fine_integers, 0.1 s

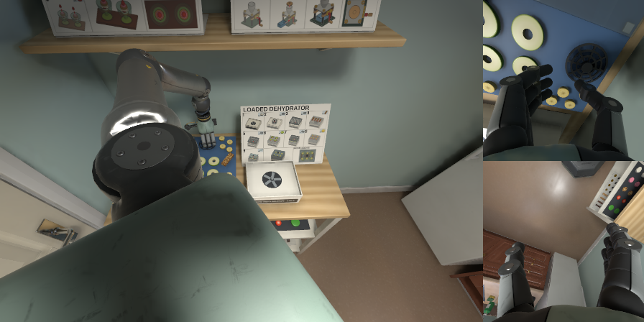R 490 -271 459, 0 0 -100, 0 100 0, 126, tips 0 -75 145, 23 74 147, 0 74 147, -23 74 147. L 310 729 83, 0 0 -100, 32 95 0, 35, tips 0 27 145, 23 -26 146, 0 -26 146, -23 -26 146. Base. Head 58 52. Camera 94 66 784, 33 52 -79, 85 -53 0
48970,-27113,45922,-4,-31406,10,12610,0,-7530,14509,2303,7362,14674,0,7362,14674,-2303,7362,14674,31001,72887,8316,-5151,-30986,47,3534,0,2736,14492,2303,-2568,14623,0,-2568,14623,-2303,-2568,14623,0,0,0,10077,9098

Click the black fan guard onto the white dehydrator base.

48935,-27136,45928,-6,-31412,-6,12610,0,-7528,14510,2303,7360,14675,0,7360,14675,-2303,7360,14675,31292,76105,7055,-3244,-31188,-112,3566,0,2726,14500,2303,-2587,14622,0,-2587,14622,-2303,-2587,14622,2,-2,-3,10074,9098
